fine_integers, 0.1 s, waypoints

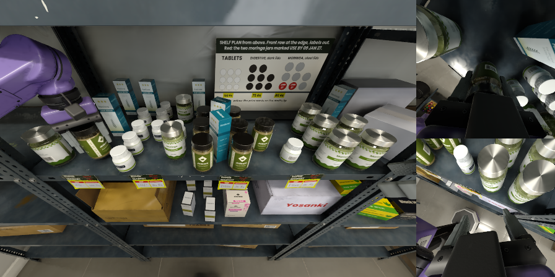R 305 -393 1300, 44 30 -85, 57 -82 0, 76. L 442 335 1282, 0 0 -100, 64 -77 0, 59. Base. Head 0 40. Camera 136 0 1553, 77 0 -64, 0 -100 0
30501,-39340,130033,-27378,-8667,-7885,7625,44164,33542,128167,-29503,-10753,-7,5922,0,0,0,-1,6976

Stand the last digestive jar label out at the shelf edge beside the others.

30516,-39323,130098,-27379,-8676,-7885,7625,37769,31783,128383,-30344,-8191,-178,5256,-37,0,-3,1,6935
